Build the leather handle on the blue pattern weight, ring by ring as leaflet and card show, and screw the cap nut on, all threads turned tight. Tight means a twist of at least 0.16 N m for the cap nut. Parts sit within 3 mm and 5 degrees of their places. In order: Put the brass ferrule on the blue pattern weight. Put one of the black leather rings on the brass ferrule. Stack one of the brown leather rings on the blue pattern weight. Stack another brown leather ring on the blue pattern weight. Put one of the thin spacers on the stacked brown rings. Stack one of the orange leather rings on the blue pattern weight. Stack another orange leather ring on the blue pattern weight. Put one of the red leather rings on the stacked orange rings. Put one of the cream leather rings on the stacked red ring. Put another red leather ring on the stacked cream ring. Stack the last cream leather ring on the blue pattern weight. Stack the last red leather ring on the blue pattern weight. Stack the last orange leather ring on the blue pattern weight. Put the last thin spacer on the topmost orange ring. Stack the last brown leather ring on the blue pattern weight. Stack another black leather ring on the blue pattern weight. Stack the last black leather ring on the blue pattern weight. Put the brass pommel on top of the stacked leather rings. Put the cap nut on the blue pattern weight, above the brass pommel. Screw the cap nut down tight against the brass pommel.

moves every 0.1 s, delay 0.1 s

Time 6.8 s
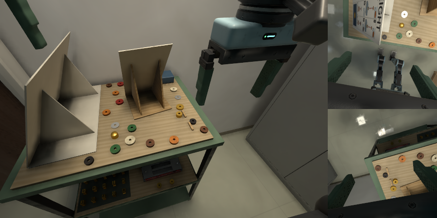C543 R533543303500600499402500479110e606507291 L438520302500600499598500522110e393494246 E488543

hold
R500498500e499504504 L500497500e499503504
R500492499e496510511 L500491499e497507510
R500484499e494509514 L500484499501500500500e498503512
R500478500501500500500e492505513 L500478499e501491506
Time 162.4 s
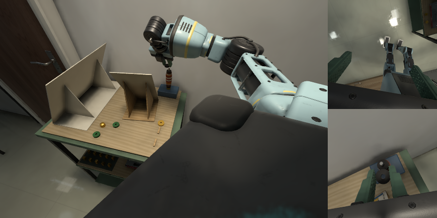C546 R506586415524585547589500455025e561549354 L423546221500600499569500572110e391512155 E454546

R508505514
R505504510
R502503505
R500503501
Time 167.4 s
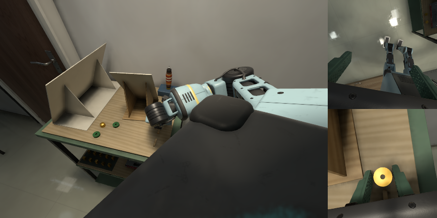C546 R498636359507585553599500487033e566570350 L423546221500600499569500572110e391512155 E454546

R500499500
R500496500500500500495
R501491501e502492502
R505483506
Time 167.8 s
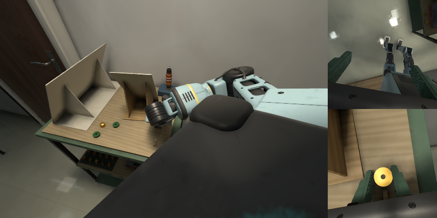C546 R498634359507585553599500488032e566568350 L423546221500600499569500572110e391512155 E454546

R510474513500501500500
R516469521499503500500
R521466528500503500500
R522465531500503500500
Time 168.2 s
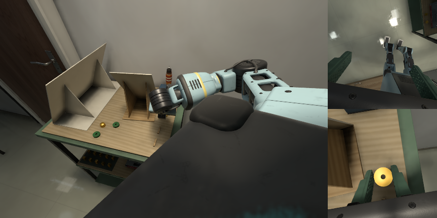C546 R505621368508585552599500485032e575560349 L423546221500600499569500572110e391512155 E454546

R522465531500504500500
R519466534500504499500
R516467536501504499500
R511467538501506500500
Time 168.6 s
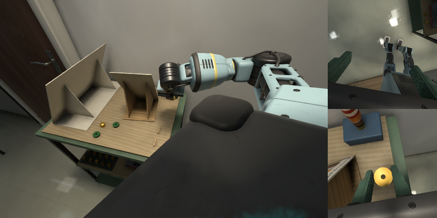C546 R513606382511585552598500479032e583554347 L423546221500600499569500572110e391512155 E454546

R505467539500507500500
R499469540500508500500e484491507
R495471541501509500500
R492474543501510500500
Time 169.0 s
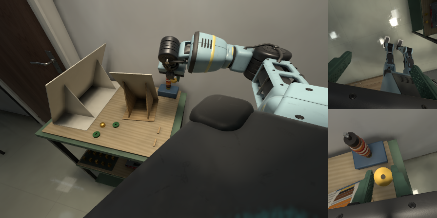C546 R513593400517585550594500467032e577551350 L423547222500600499569500572110e391512155 E454546

R491480542501509500500
R491488537501507500500
R493495531501506500500
R495500521500504500500
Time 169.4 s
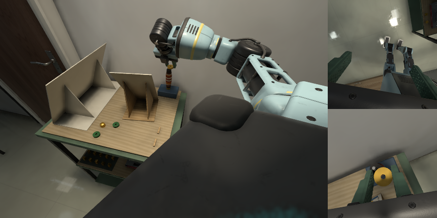C546 R509587417523585548590500456032e563550353 L423547222500600499569500572110e391512155 E454546

R497502512500502500500
hold
R500501501
hold
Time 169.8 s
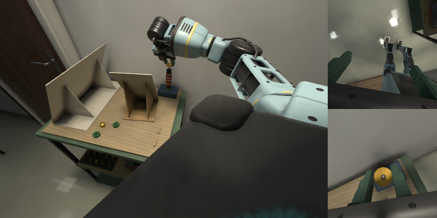C546 R509588420524585547589500454032e560550354 L423547222500600499569500572110e391512155 E454546

hold
R499502501
R499504501
R499505500
R499505500
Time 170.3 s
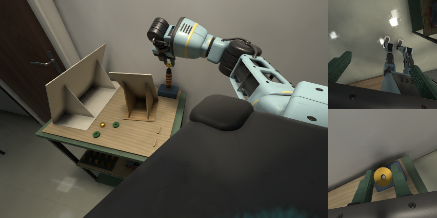C546 R508589420524585547589500454032e560550354 L423547222500600499569500572110e391512155 E454546

R500506500
R500507500
R500507500
R500506500
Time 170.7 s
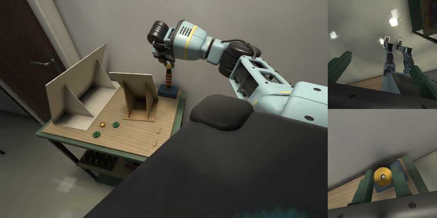C546 R508592420524585547589500454032e560551354 L423547222500600499569500572110e391512155 E454546

R500504500
R500503500500500500513
R500502500
hold
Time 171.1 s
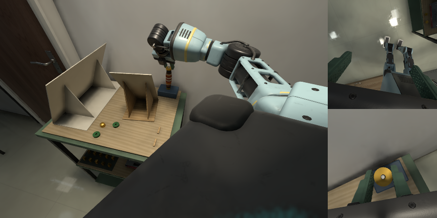C546 R508593420524585547589500454041e560552354 L423547222500600499569500572110e391512155 E454546

hold
hold
hold
R494495493500498500500
R486490486499497501500
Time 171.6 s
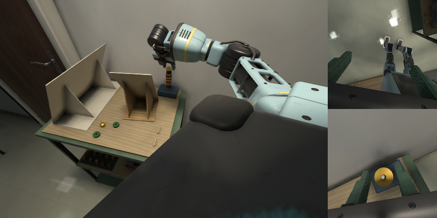C546 R507593419524585547590500455045e560552354 L423547222500600499569500572110e391512155 E454546

R476485480499495501500
R466484476498493501500
R458485475497491501500
R454487477497490501495e473492502
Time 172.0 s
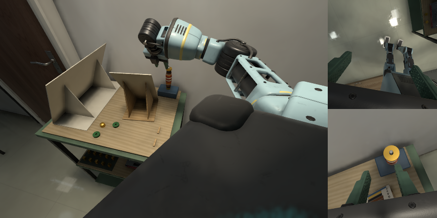C546 R493586409517587547594500465045e554550354 L423547222500600499569500572110e391512155 E454546

R452489478497490501500
R451490479497490501500
R451492478497490501500
R451493478497490500500
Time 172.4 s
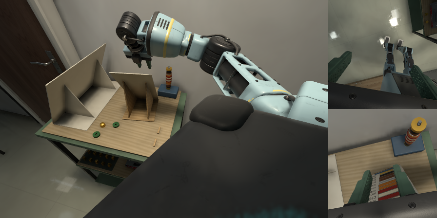C546 R472582399509589545598500480040e540547354 L423547222500600499569500572110e391512155 E454546

R451494478497490500500
R451494478496490501500
R451496477496490501500
R452498476497490500500
